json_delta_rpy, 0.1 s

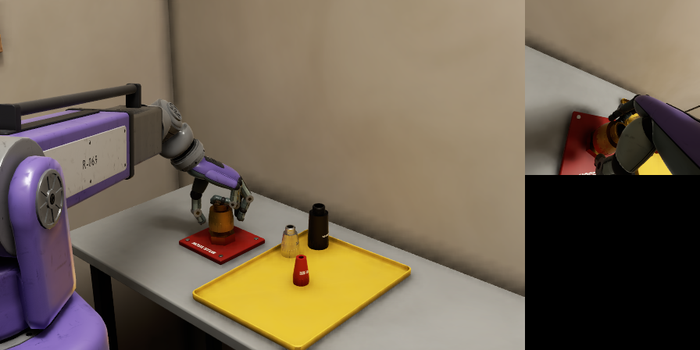R 604 391 862, -2 -1 -100, 94 -35 -1, 58, tips 15 11 122, 24 84 123, 6 84 123, -8 30 73, -18 31 65. Base. Camera -109 -682 1483, 56 73 -39, 79 -61 -1

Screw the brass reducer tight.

{"arm": {"position": {"x": -0.3, "y": 0.0, "z": 0.0}, "rotation": {"roll": 0.2, "pitch": -0.2, "yaw": 11.0}, "ring": {"ring_x": -0.2, "ring_y": 1.4, "ring_z": 0.1}, "little": {"little_x": -0.7, "little_y": 0.6, "little_z": 1.2}}}
